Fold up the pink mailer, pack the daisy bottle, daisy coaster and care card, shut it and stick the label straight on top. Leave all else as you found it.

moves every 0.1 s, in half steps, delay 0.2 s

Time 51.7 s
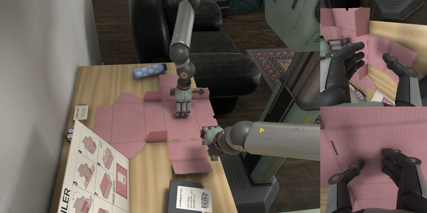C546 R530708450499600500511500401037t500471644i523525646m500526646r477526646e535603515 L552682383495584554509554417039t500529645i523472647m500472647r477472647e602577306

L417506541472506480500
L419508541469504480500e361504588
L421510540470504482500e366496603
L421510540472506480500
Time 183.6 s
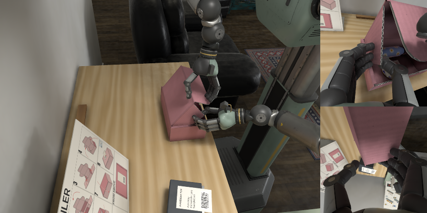C546 R542656419486592463596521517062t500459645i523542647m500539647r477539647e515570506 L545681410409535520517488598000t500509645i523494647m500493646r477493647e616620333

R480526503503498486500
R482520501503500483500i500497499
R486518500503500480500
R486518500504500482500i500496499
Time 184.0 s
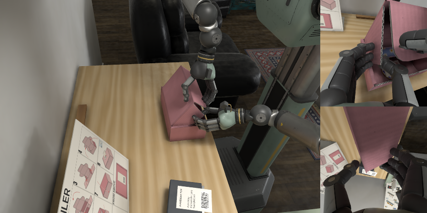C546 R539660419489592463597519518062t500459645i523542647m500539647r477539647e515573508 L545681410409535520517488598000t500509645i523494647m500493646r477493646e616620333

R486514500503500483500i500496500
R489512500501498482500i500495500
R489512500501500482500
R487512501503500483500
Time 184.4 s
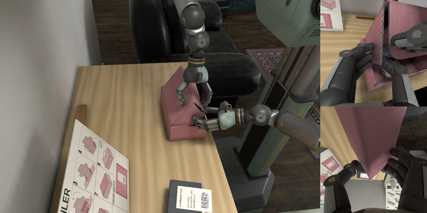C546 R537664419502594466598504518062t500459645i523541646m500539647r477539647e515575511 L545681410409536520517488598000t500509645i523494647m500493646r477493646e616620333

R490508501i500494501
hold
Ri500493501
hold
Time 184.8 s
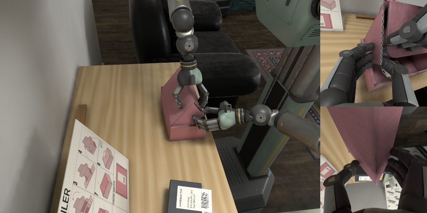C546 R535666418514594468598492518062t500459645i523541646m500539647r477539647e515577511 L545681410409536520517488598000t500509645i523494647m500493646r477493646e616620333

R499500501500500500500i500494500 Lt500478487i500505498m500505498r500511495
Lt500492497i500502500m500502500r500504499
Lt500501500i500499500m500499500r500499500
hold
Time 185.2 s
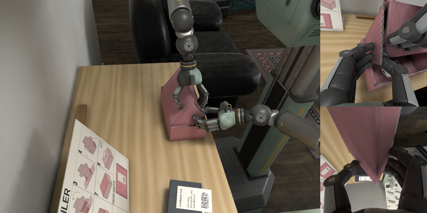C546 R535666419514594468598492518062t500459645i523539647m500539647r477539647e515577511 L545681410409536520517488598000t500509645i523493647m500493646r477493646e616620333

Lt500500499i500499500m500499500r500499500
Ri500494499 Lt500500499i500499500m500499500r500499500
Lt500502499i500497500m500497500r500497500
Lt500506499i500491500m500492500r500493500
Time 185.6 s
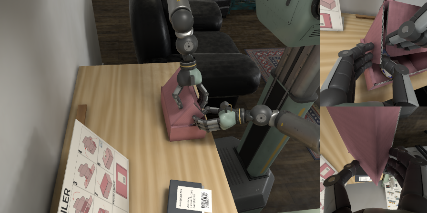C546 R535666418514594468598491518062t500459645i523539647m500539647r477539647e515577511 L545681410409535521517488598002t500512646i523492647m500492646r477491647e616619333

Lt500510499i500489499m500489500r500489499
Ri500496500 Lt500509500r500491500
Lt500506500
Ri500497500
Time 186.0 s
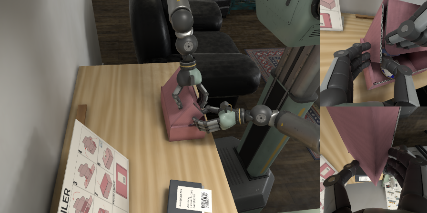C546 R535666418514594468598492518062t500459645i523538646m500539647r477539647e515577511 L545681410409535521517488598016t500518645i523484646m500484646r477484646e616619333

hold
hold
Ri500497500 L503496503
L518488504
Ri500498500 L538480504e531498494
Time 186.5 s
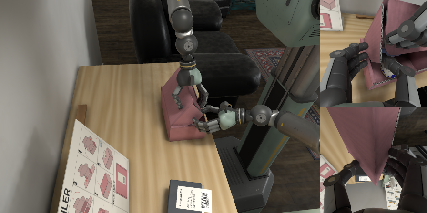C546 R535666418514594468598492518062t500459645i523538646m500539647r477539647e515577511 L545681410409535521517488598024t500522645i523480646m500480646r477480647e616619333

L558472496e555492487
L569468482e571478477
L564468450
L545472426
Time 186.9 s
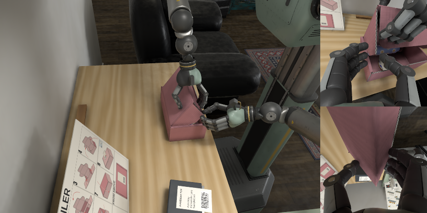C546 R534666418514594468598492518062t500459645i523538646m500539647r477539647e515577511 L554676409409536521517488598024t500522645i523480646m500480646r477480647e623618331

Ri500498500 L523484446
hold
hold
hold
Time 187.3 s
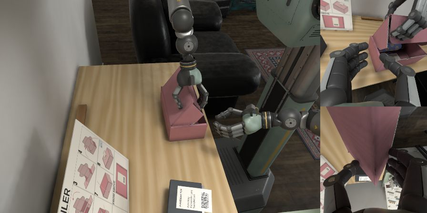C546 R535666418514594468598492518062t500459645i523539646m500539647r477539647e515577511 L563672398409536521518488598024t500522645i523480646m500480646r477480647e633607323

hold
hold
hold
L503500503
hold
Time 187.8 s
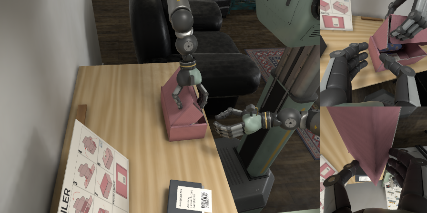C546 R535666418514594468598492518062t500459645i523539646m500539647r477539647e515577511 L562672398409535521518488598024t500522645i523480646m500480646r477480647e633607323

hold
Ri500497501
hold
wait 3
Ri500497500
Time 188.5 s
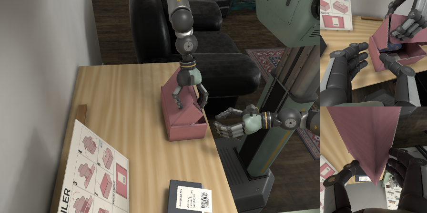C546 R535666418514594468598492518062t500459645i523539647m500539647r477539647e515577511 L563672398409535521518488598024t500522645i523480646m500480646r477480647e633607323

hold
hold
hold
Ri500497499
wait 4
Ri500497500
hold
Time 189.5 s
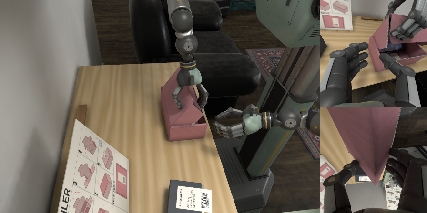C546 R535666418514594468598492518062t500459645i523539646m500539647r477539647e515577511 L563672398409535521518488598024t500522645i523480646m500480646r477480647e633607323

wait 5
Ri500497501
hold
hold
R507506504497500508500 L503492489
R516514504496500518500e501504496 L506482466
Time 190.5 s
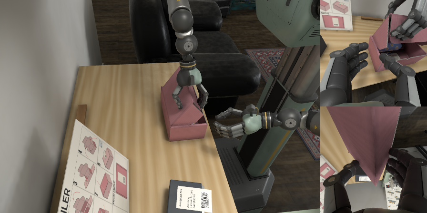C546 R535666418514594468598492518062t500459645i523539647m500539647r477539647e515577511 L563672398409535521518488598024t500522645i523480646m500480646r477480647e633607323

R520518506497500523500t500501500e501504490 L508478452
R521518504496500524500 L510478450
R524524504494500528500i500497500 L510486445477502503500
R525530506494500534500 L510500434446504509500
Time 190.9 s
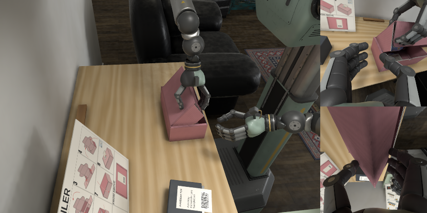C546 R536668419506594466598500518063t500458645i523539647m500539647r477539647e516578511 L563670393409536521518488598024t500522645i523480646m500480646r477480647e635600319

R525532506494500534500i500497499 L511510426429506511500
R523530506494500534500t500502500 L513514425425508510500
R518528504496500530500 L514512424426508509500
R516526504497500525500 L513512425425506510500
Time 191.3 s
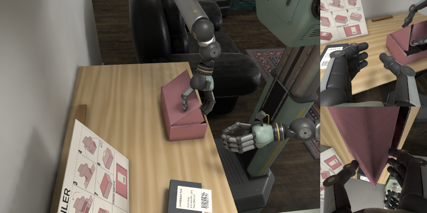C546 R541674419482591463595526517063t500458645i523539647m500539647r477539647e517583506 L566669377408537512521522595024t500522645i523480646m500480646r477480647e638593317

R510522504496500521500 L511514426425506510500e524508507
R508518503497500517500t500503500 L513514425425506510500e535510510
R506508503499500504500 L514512424425506510500e535512513
R503498500500502489500t500504501 L513512425425506510500e533516516
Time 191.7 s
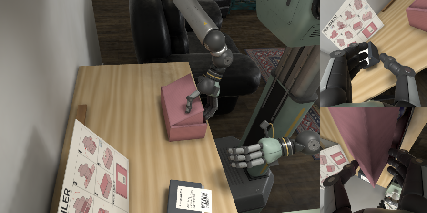C546 R543679420465585460588544516063t500458645i523539646m500539647r477539647e519589501 L568672359406533497522571567024t500522645i523480646m500480646r477480647e642592317

R501490501501502479500 L503522429429506509500e531526520
R501490501501502476500 L490536436438506509500e527540527
R501492501501502479500t500505500i500496500 L473548453459504504500e520548531
R503494500501502479500 L459554476482500501500e511552534
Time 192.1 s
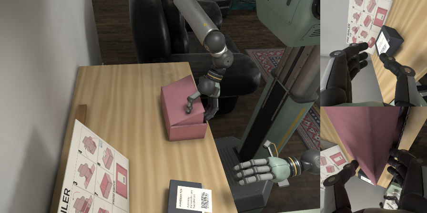C546 R544680420469587461591539515063t500458645i523540646m500539647r477539647e519589502 L570675342403521487519597517024t500522645i523480646m500480646r477480647e649596321

R504496501503500477500 L467540493e506538525
R504498501504500479500 L487516501
R506502503504500476500t500506499i500496500
R508506503504498467500
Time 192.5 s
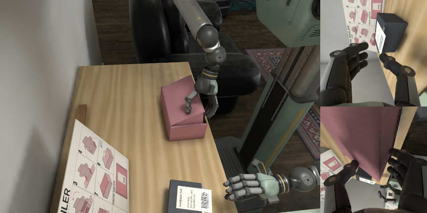C546 R544678420481591462596526514063t500458646i523540647m500539647r477539647e518586506 L564685335402516485516599498024t500522645i523480646m500480646r477480647e652607327

R510510504506498463500i500501500
R508514503506500466500i500502500
R508518503504500470500
R506518503504500473500i500502500
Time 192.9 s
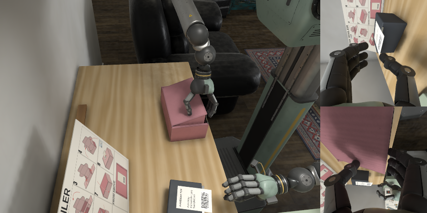C546 R545679420503594466599502515061t500460645i523536647m500539647r477539647e518586510 L563686335403517485517599498024t500522645i523480646m500480646r477480647e652607327

R503516503501500482500t500502500
R506518503t500501500
R507514504
Rt500500499
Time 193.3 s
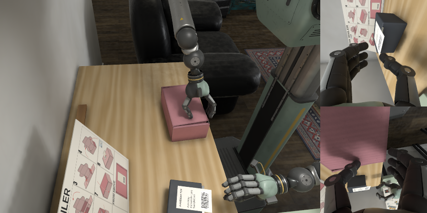C546 R546682420519593468598485514059t500462645i523538646m500539647r477539647e519589511 L563686335403517485517599498024t500522645i523480646m500480646r477480647e652607327

Rt500499500
R503502503501500499500
R503502503
Rt500499501
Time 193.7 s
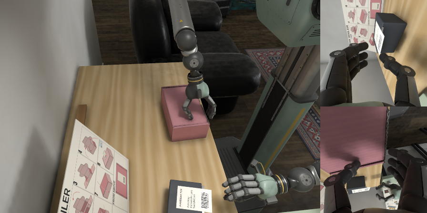C546 R547684420521592468598483514060t500461644i523539646m500539647r477539647e519590511 L563686335403517485517599498024t500522645i523480646m500480646r477480647e652607327

Rt500498501
hold
L500496503
Rt500498500
hold
Rt500497500
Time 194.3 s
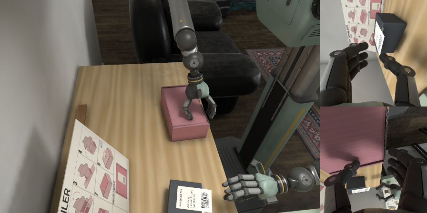C546 R547683420521592468597483514060t500461645i523539646m500539647r477539647e519590511 L563686335403517485517599498024t500522645i523480646m500480646r477480647e652607327

hold
Rt500497501
Rt500497501
hold
Rt500496501
Rt500496500
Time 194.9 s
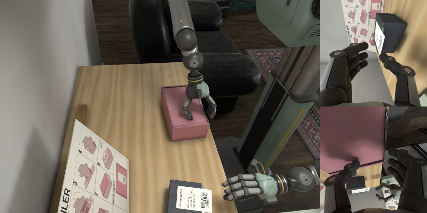C546 R547683420521592468597483514061t500460645i523539646m500539647r477539647e519590511 L563686335403517485517599498024t500522645i523480646m500480646r477480647e652606327

hold
R500482503t500503500i500497500m500496500r500496500 L489512503
R500446503t500505500i500495500m500495500r500495500e487462501 L467536501
R487434518501498501500t500505500m500495500r500495500e484450513 L456540501500502500500
R463456551506496503500t500505500i500495500m500495500r500495500 L460522500
